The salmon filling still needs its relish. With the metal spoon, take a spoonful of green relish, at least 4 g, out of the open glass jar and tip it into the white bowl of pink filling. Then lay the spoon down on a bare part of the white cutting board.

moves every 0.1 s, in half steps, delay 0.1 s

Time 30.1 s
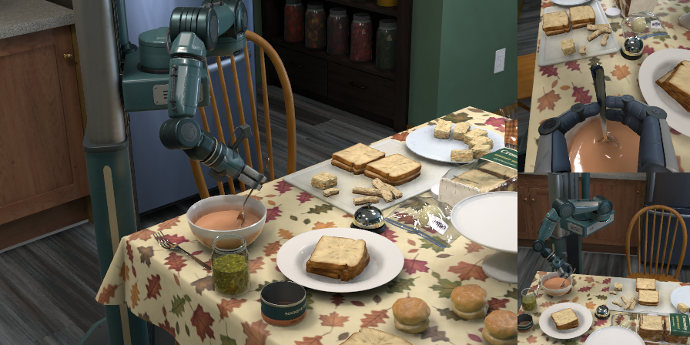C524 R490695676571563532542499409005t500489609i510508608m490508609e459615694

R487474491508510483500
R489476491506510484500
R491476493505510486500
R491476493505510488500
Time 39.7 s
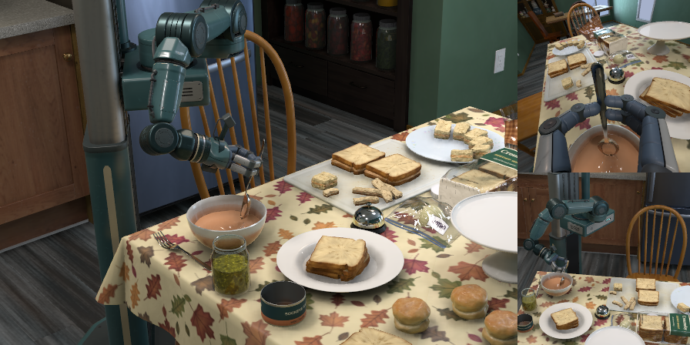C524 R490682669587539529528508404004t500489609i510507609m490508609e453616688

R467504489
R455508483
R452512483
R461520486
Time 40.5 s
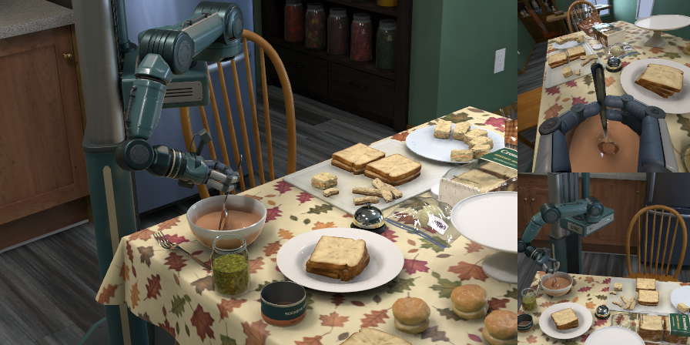C524 R478688664587539529528508405004t500489609i510507609m490508609e445624683

R531506507e521506510
R527498507
R516490504
R502480500
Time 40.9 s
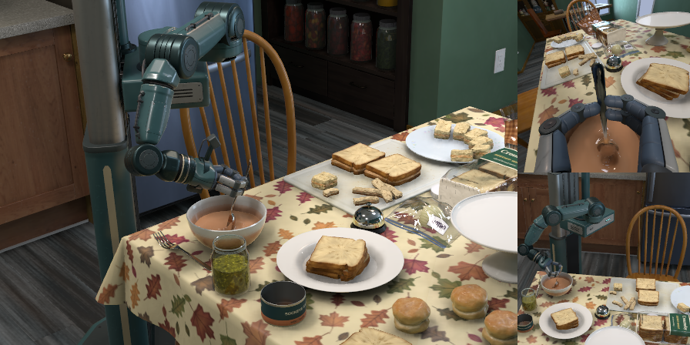C524 R483691665587539529528508405004t500489609i510508609m490508609e448626684

R494468499
R492460501
R494462503
R498476502
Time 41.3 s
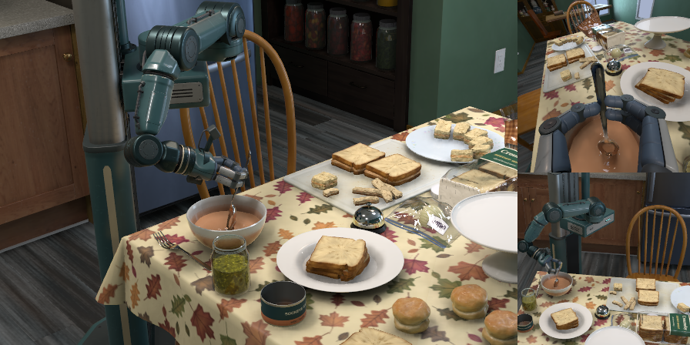C524 R482685665587539529528508404004t500489609i510507609m490508609e448621685

hold
hold
hold
R500498502
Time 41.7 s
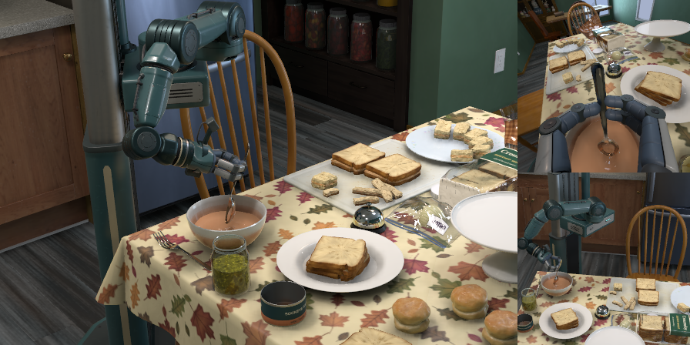C524 R482682665587539529528508404004t500489609i510507609m490508609e448619686

hold
hold
hold
R500500502
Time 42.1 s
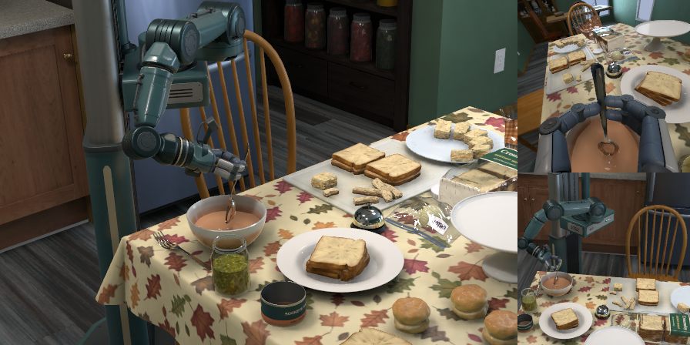C524 R482682665587539529528508404004t500489609i510507609m490508609e448619686

R502496502
R504484498500500502500
R507468495497500506500
R514448485497500512500
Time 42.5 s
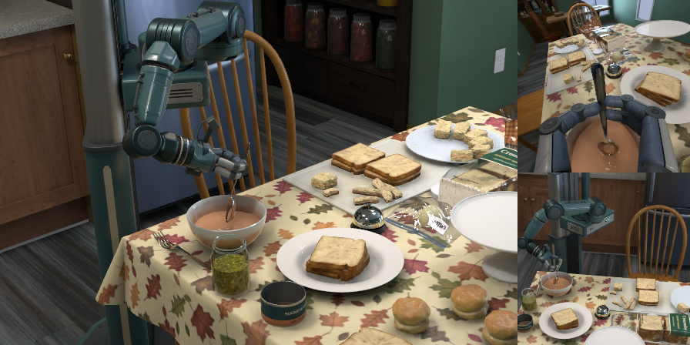C524 R483680665587539529528509404004t500489609i510507609m490508609e449617686

R517434472498500516500
R519440450498502516500
R517454431496504516500
R513474417497506514500
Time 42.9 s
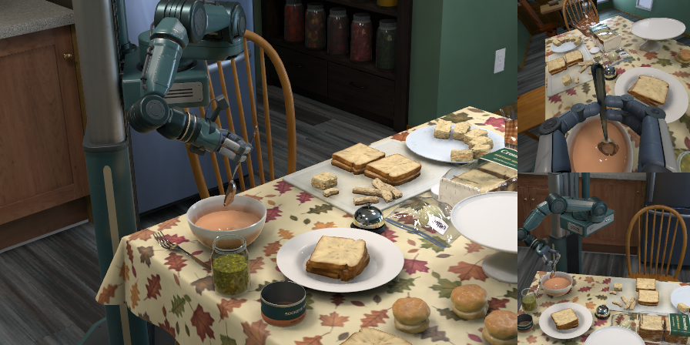C524 R486668658582549528527510404004t500489609i510507609m490508609e454608687

R510490408497508510500
R508500406497508508500
R506506408497506508500
R505508412497506508500
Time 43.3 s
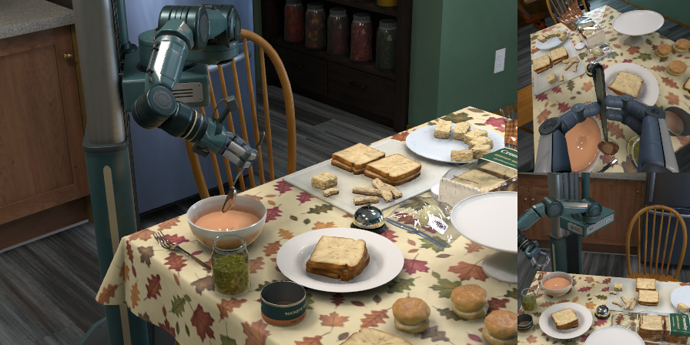C524 R488665638579557524522510403004t500489609i510507609m490508609e455611677

R504508422497508506500
R502506446498506504500
R501502470
R501500488
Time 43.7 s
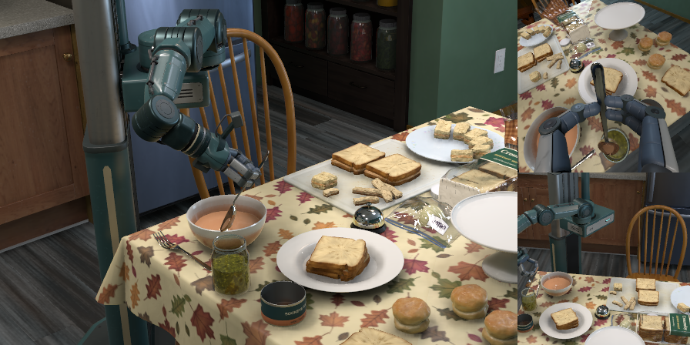C524 R489667621577561520518510402004t500489609i510507609m490508609e453618666

hold
Rt500505497i500498499
hold
hold
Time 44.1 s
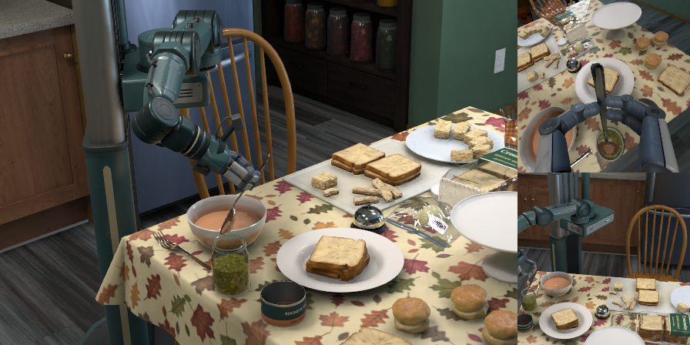C524 R489667619577561520517510402004t500489609i510508609m490508609e452619664

hold
hold
hold
hold
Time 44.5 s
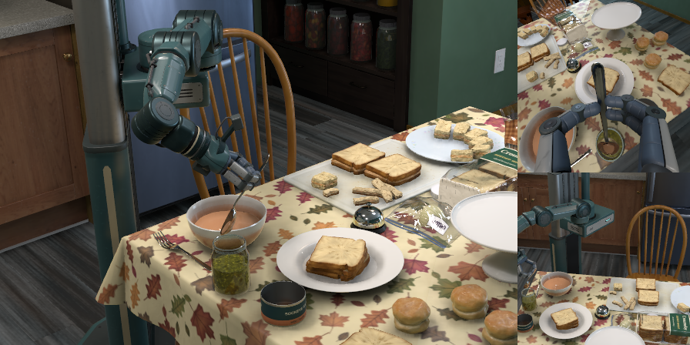C524 R489667619577561520517510402004t500489609i510508609m490508609e452619664

hold
hold
hold
R498506504498504498500
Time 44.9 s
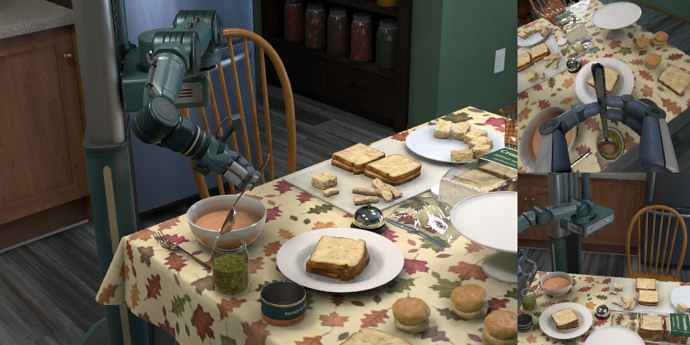C524 R489667619577561520517510402004t500489609i510508609m490508609e452619664

R495514506497506494500
R495530506497504490500
R496544504499502490500
R490554501501500492500
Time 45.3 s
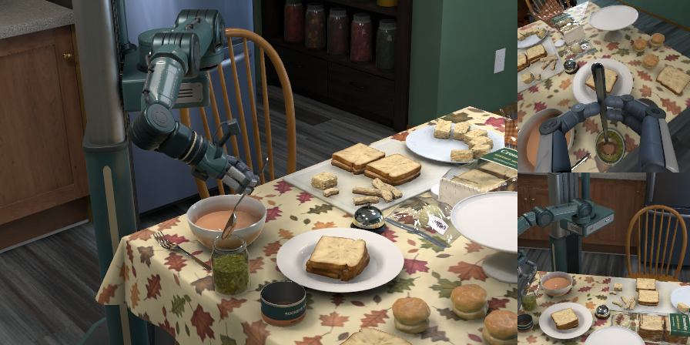C524 R489671620580558517515508401004t500489609i510508609m490508609e451621665

R486560501501500492500e479556488
R486558501501500490500e477560490
R492550501501500490500
R492542501501500494500
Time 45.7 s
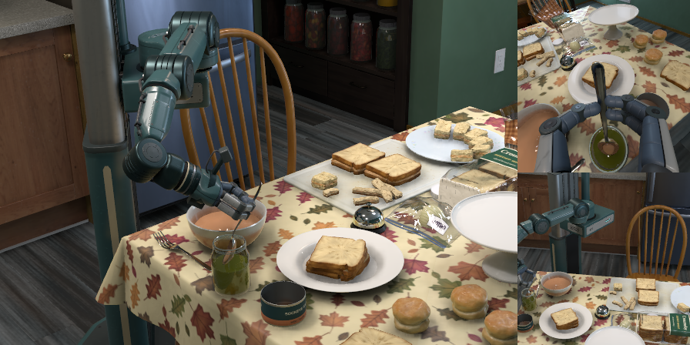C524 R486684620584552517516508401004t500489609i510508609m490508609e447632663

R490536501498502496500
R490530503
R494524503500500502500
R498516502500500504500
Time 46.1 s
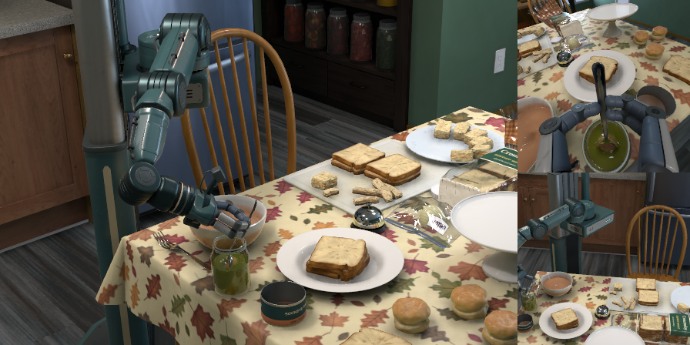C524 R484692619586548517515507401004t500489609i510508609m490508609e443639662

R502510502499500506500
R508504503499500510500
R510500503499500514500
R514496505498500518500
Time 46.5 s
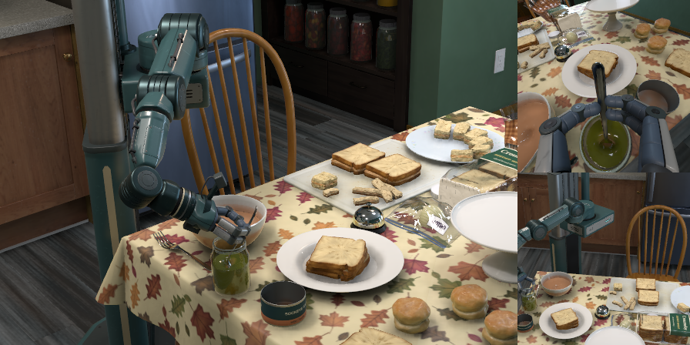C524 R484695619583552517515507401004t500489609i510508609m490508609e444640662

R519492506498500522500
R526488505497500526500
R528486505497500530500
R528482505497500528500
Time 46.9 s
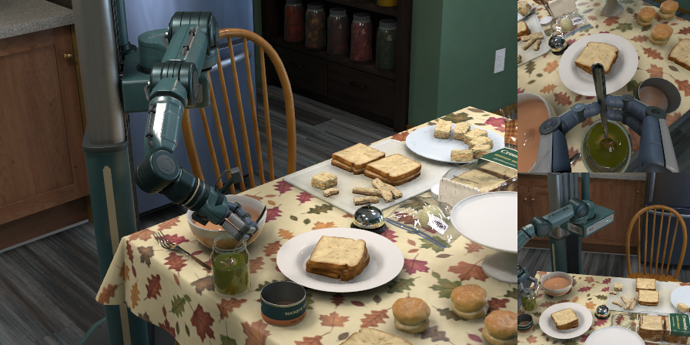C524 R488694620574565516514508401004t500489609i510508609m490508609e451633663

R526480505497500526500
R524476504498500524500
R524470504498500520500e535474512
R522462504499500514500e529478515
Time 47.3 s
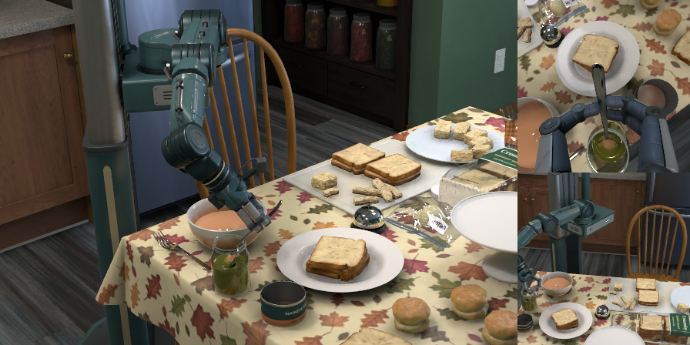C524 R493690620560579514512509401005t500489609i510508609m490508609e461625666

R518458504499500510500e521474510
R510458503499500508500
R504462502499498506500
R498470504
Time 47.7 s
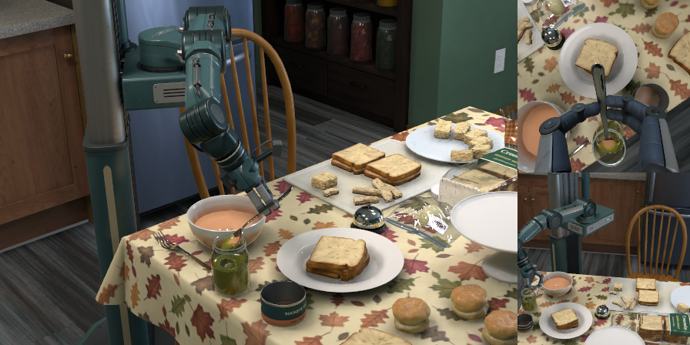C524 R497682621553584513511509401005t500489609i510508609m490508609e466619669

R496478504
R496486502
hold
hold
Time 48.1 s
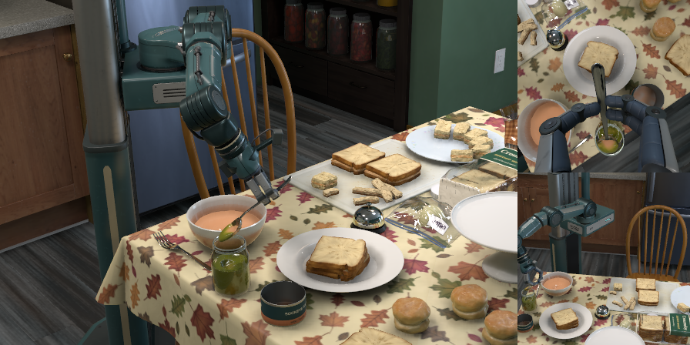C524 R496677621552585514512509401004t500489609i510508609m490508609e466616669

hold
hold
hold
hold
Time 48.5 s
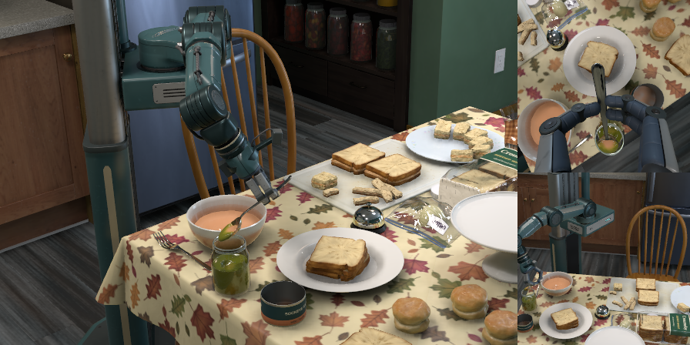C524 R496677621552584514512509401004t500489609i510508609m490508609e466616669

hold
hold
hold
hold
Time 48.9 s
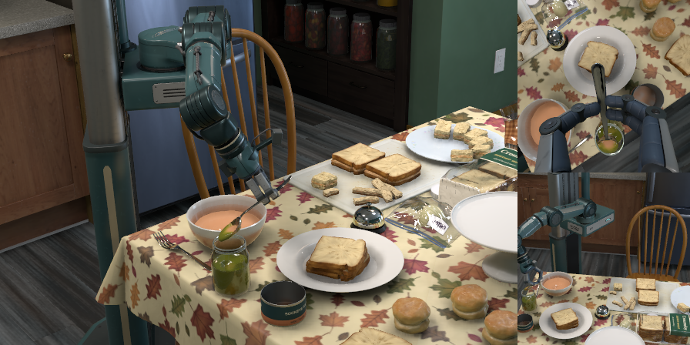C524 R496677621552584514512509401004t500489609i510508609m490508609e466616669

R495494510500502496500
R492488517501502492500
R489478531501502486500
R485474545502502482500
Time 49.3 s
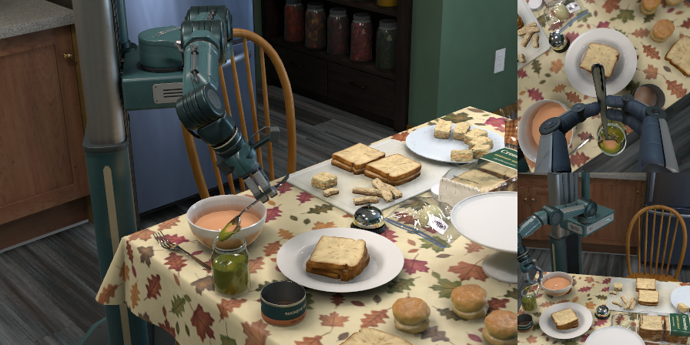C524 R496676622554583514511509401004t500489609i510508609m490508609e465615671

R483480563502506482500
R486490577502510484500
R489498587501512486500
R488504591501512490500
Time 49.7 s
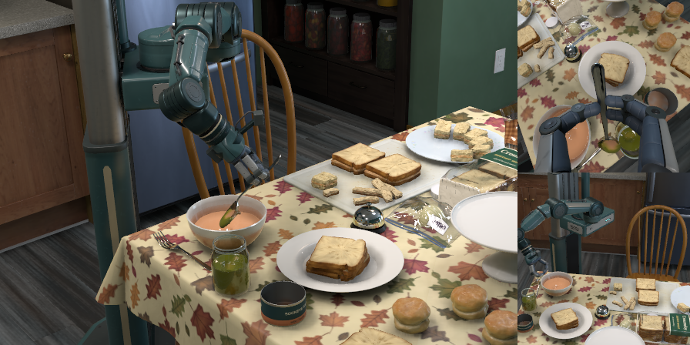C524 R493672635565575512508509401005t500489609i510508609m490508609e463608682

R487506591501514490500
R485508589501514488500
R476514580500510480500
R467522565499508474500e457518530
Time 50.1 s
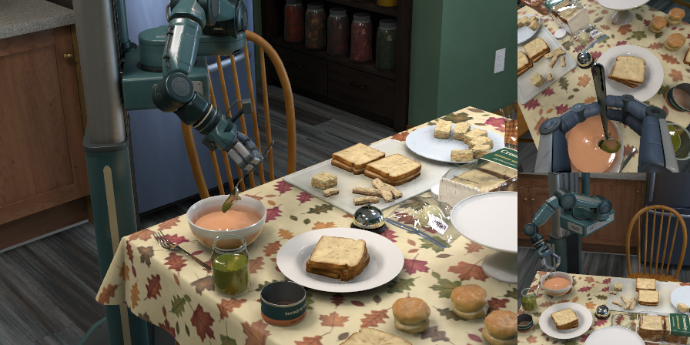C524 R491673654573568504498509400004t500489609i510508609m490508609e460601697

R461526542499504470500
R461528526497502468500
R464526514497500470500
R469522509497500474500
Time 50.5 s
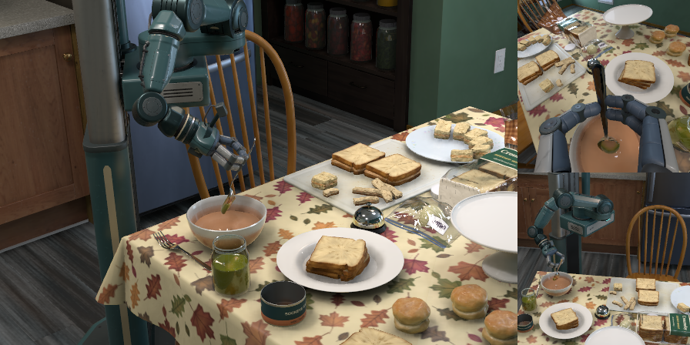C524 R483678665586550500495508400004t500489609i510508610m490508609e450607700

R477516506498498482500
R485510505499498488500
hold
hold
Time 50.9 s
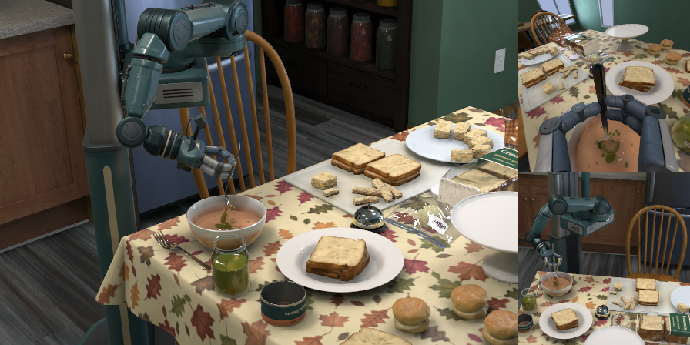C524 R478682666593536500497506400004t500489609i510508610m490508609e443616697

hold
hold
hold
hold
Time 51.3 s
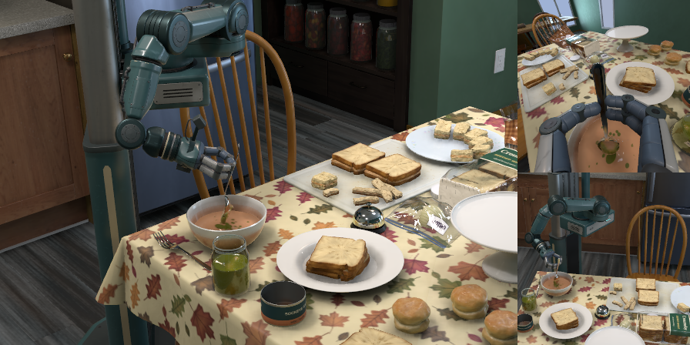C524 R478682666593536500497507400004t500489609i510508610m490508609e443617697

hold
hold
hold
hold
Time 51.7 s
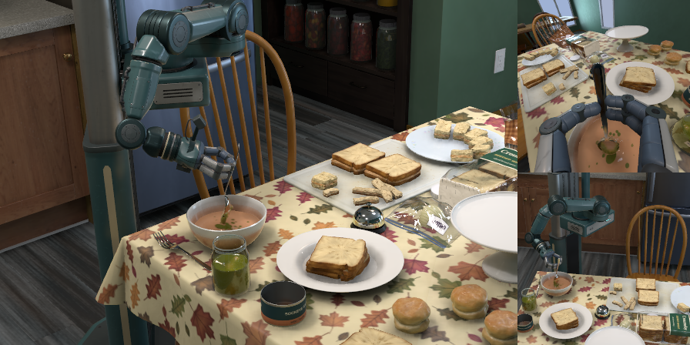C524 R478682666593536500497507400004t500489609i510508610m490508609e443617697

hold
R498512502
R496524502
R496530500
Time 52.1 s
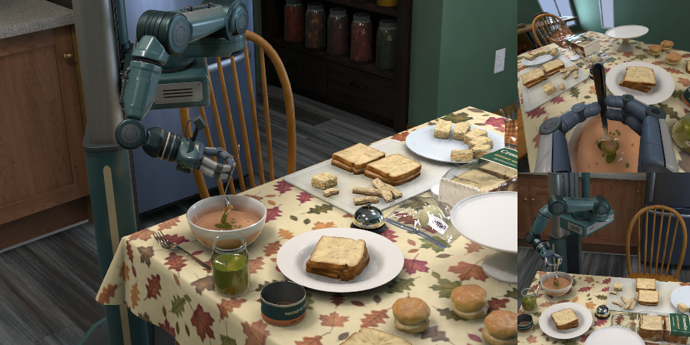C524 R478683666593536500497507400004t500489609i510508610m490508609e443617697

R496530500
R498524502
R504518500
R518510500
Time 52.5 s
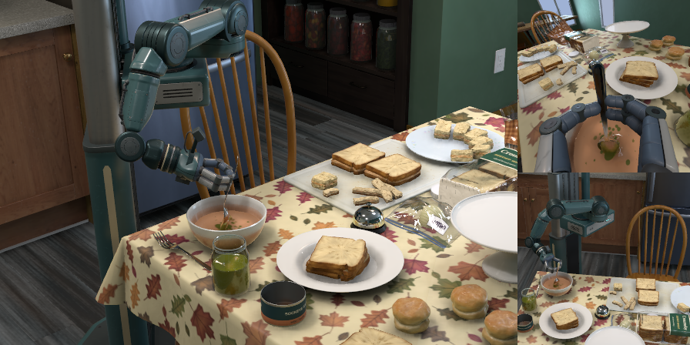C524 R477689666593536500497507400004t500489609i510508610m490508609e441623695

R530502499
R532496497
R526492499500502500500
R516490500
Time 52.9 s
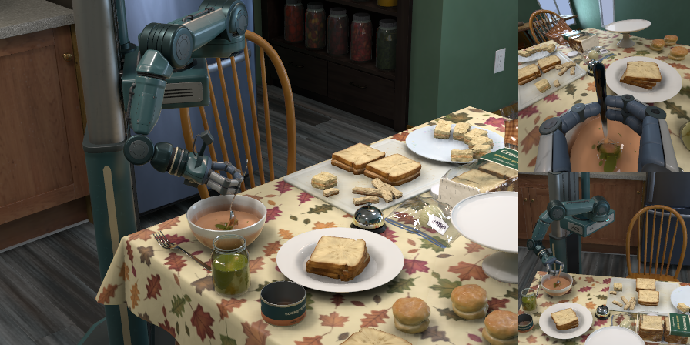C524 R482690666593536500497507400004t500489609i510508610m490508609e445623695

R506488501
R500486500
R498484500
R498486502
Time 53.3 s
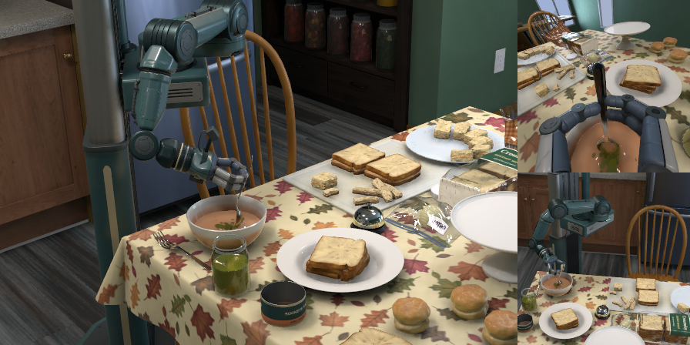C524 R484688665593536499496507400004t500489609i510508610m490508609e446621695

R496486502
R496484502
R496482502
R496478502
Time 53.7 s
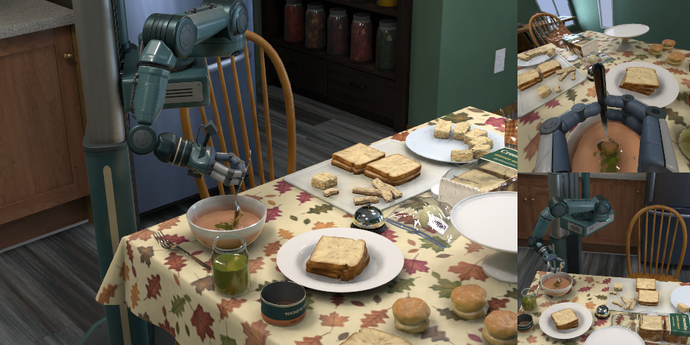C524 R484685665593536499496507400005t500489609i510508610m490508609e446618696

R498476502
R502484502
hold
Rt500503498i500497498m500497498
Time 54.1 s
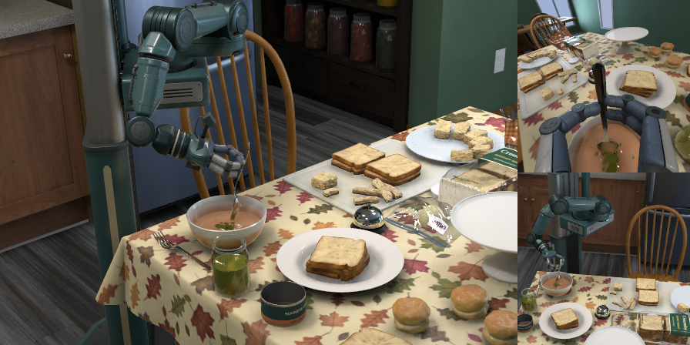C524 R483681666593536499496507400005t500489609i510508610m490508609e446615697

hold
hold
hold
hold
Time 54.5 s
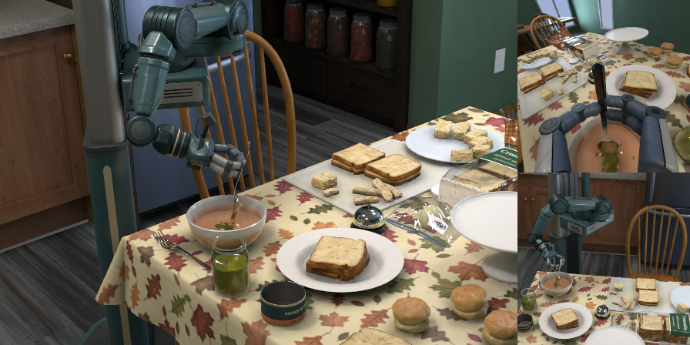C524 R483681665593536499496507400005t500489609i510508609m490508609e446615697

hold
R502504502500500504500
R508508503501500510500
R514514503502500516500
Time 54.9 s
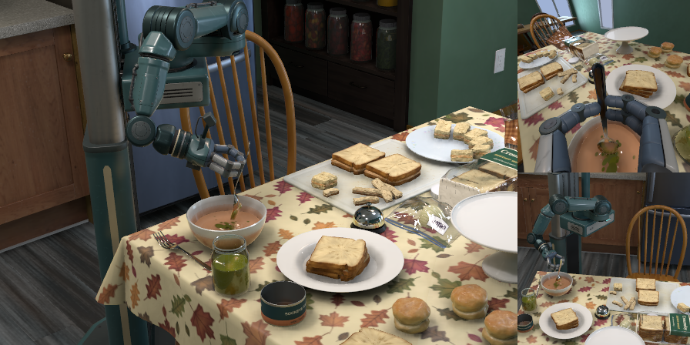C524 R483681666593537499496507400005t500489609i510508609m490508609e446614697

R521520506503500524500
R527524509503500530500
R529528509502498534500
R529530507504500535500
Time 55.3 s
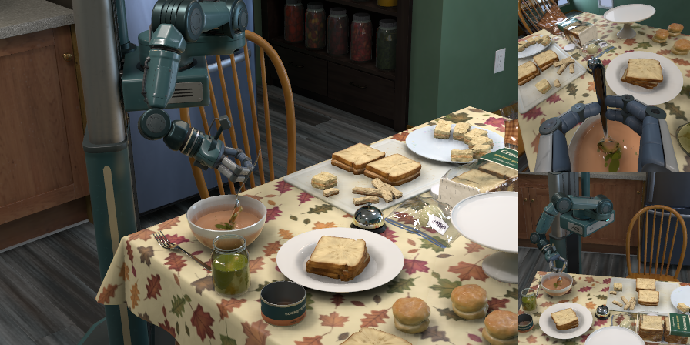C524 R488686667585552500495508400005t500489609i510508609m490508609e452610699

R529530507504500535500
R529530507504500535500e547486517
R529530507502500534500
R525528507503500532500
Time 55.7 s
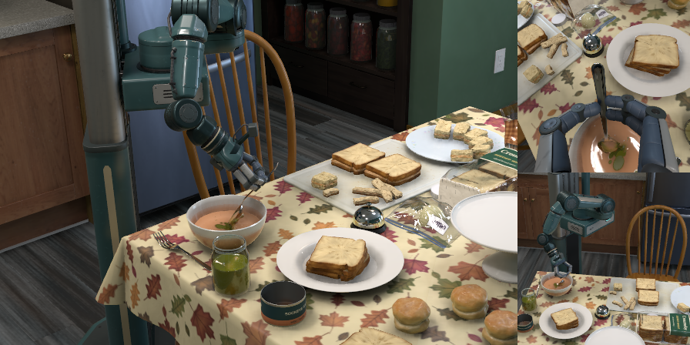C524 R494693668569572503493510401005t500489609i510508609m490508609e461607702

R521528506503500528500
R514530503502500520500
R506528501501500514500
R500524500501500510500
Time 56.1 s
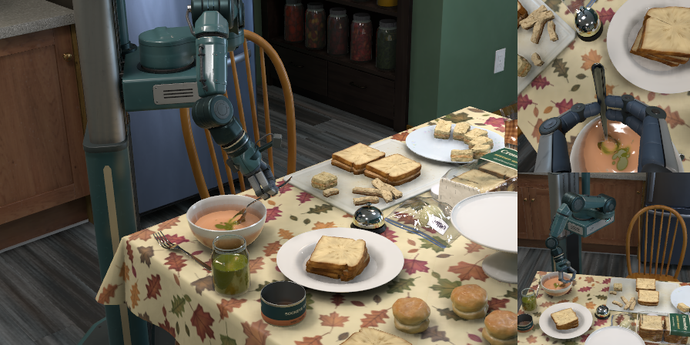C524 R498700669552585504491510401005t500489609i510508609m490508609e470606702

R498520502501500506500
R498508502500500500500
R496496500499500494500
R494486499497500486500
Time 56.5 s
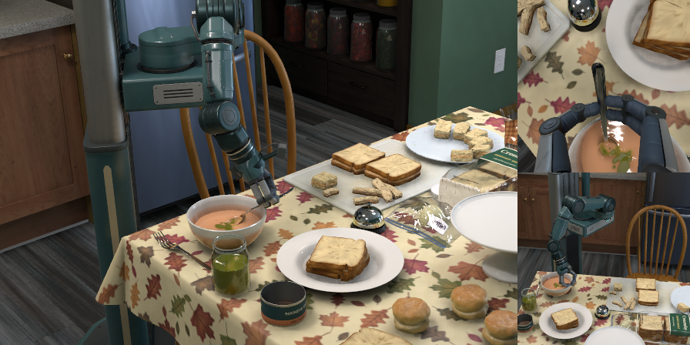C524 R498704669548587505491510401005t500489609i510508609m490508609e471608701

R492480501498500480500
R488478503497500476500
R486478503497500474500
R486476501497500472500
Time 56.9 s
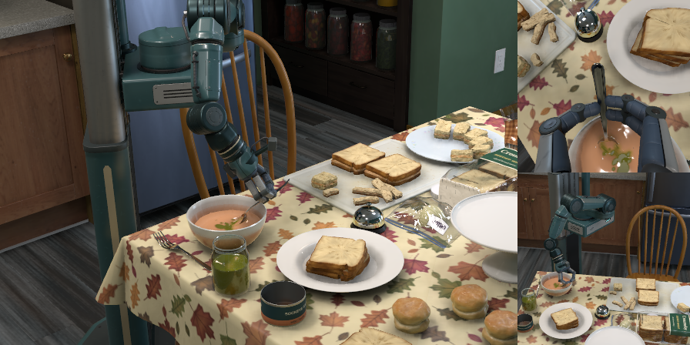C524 R497700670560580503492510401005t500489609i510508609m490508609e466609702

R486476501497500472500
R486478503497500472500
R484480502497500472500
R482482502499500472500
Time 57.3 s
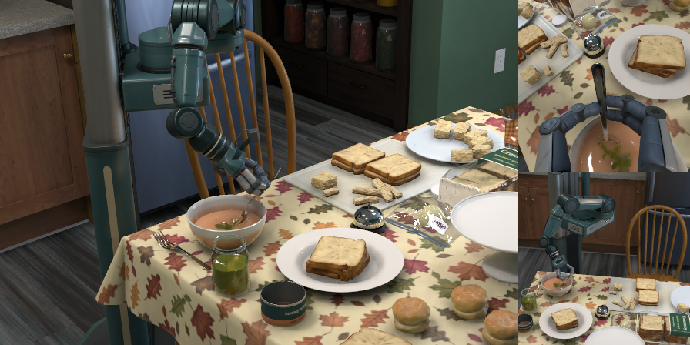C524 R494695670576565501494508401005t500489609i510508609m490508609e459611701

R480484502499500472500
R479484504497500472500
R481486504497500474500
R486488503496500477500
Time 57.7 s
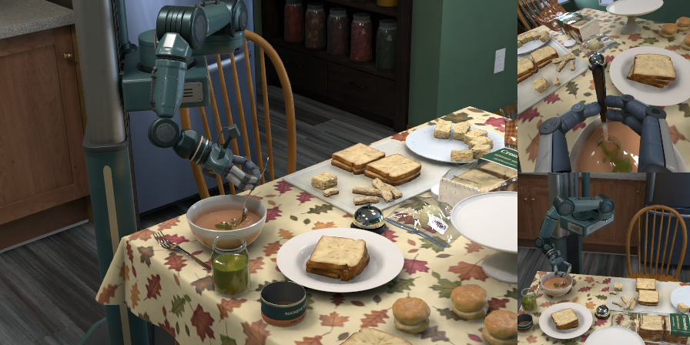C524 R490691670588548500496508400005t500489609i510508609m490508609e451616700

R490488501498500482500
R498488500499500488500
R508490501501500494500
R514490501
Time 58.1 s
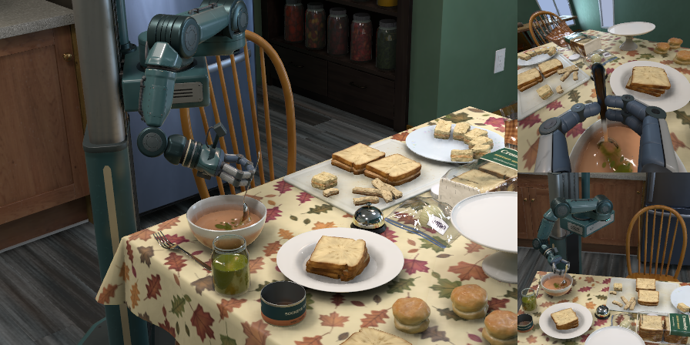C524 R488688670594535499497507400005t500489609i510508609m490508609e448619699

R514490499
R514488499
R512486499
R510482499
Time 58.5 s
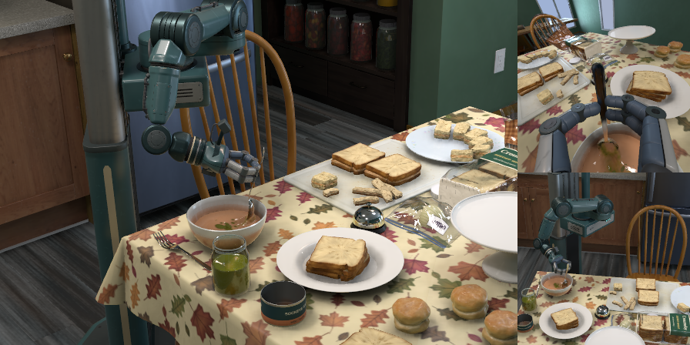C524 R491686670594534499497507400005t500489609i510508609m490508609e450618699

R508480501
R506480501
R504482500
R502488500
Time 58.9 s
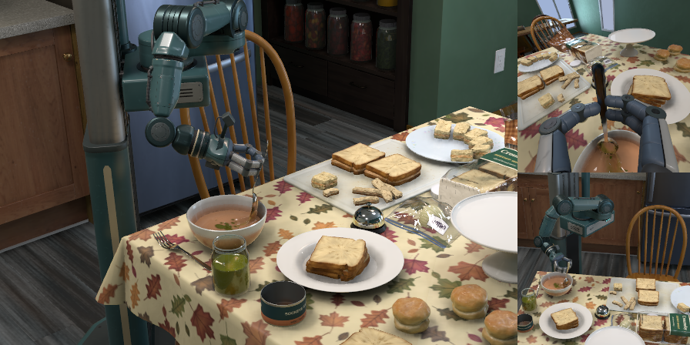C524 R493682670594534499497507400005t500489609i510508609m490508609e451614700

Rt500504497m500498499
hold
hold
hold
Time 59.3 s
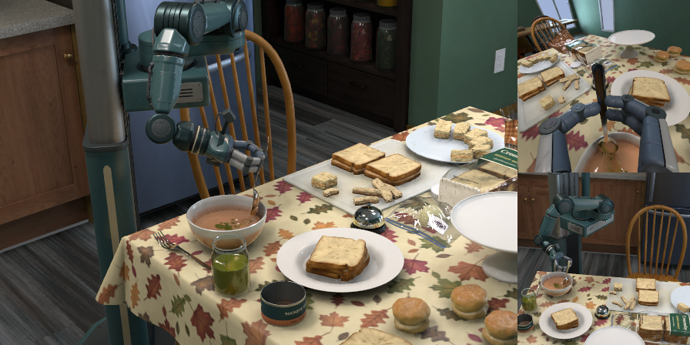C524 R493680670594534499497507400005t500489609i510508609m490508609e451613700

hold
hold
hold
R493502491
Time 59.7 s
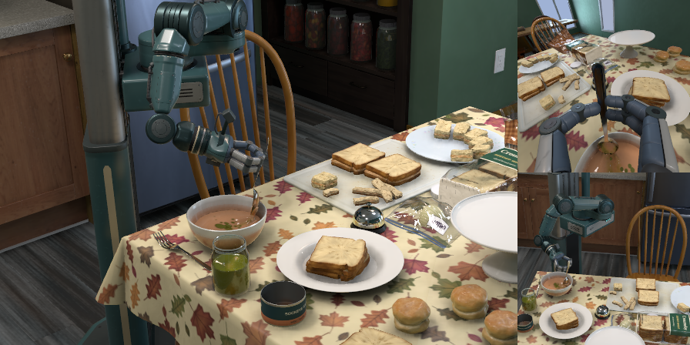C524 R493680670594534499497507400005t500489609i510508609m490508609e451613700

R482504482
R467506468
R458510457500500502500
R456520457500500504500
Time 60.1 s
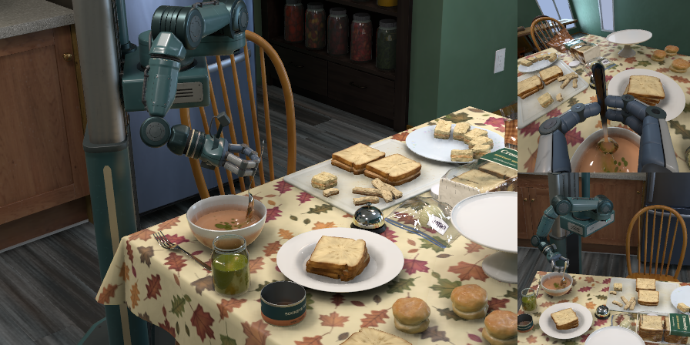C524 R490681666594534499497507400005t500489609i510508609m490508609e449616698

R463528468
R479534486500500502500
R494536501500500502500
R500524518e497516510
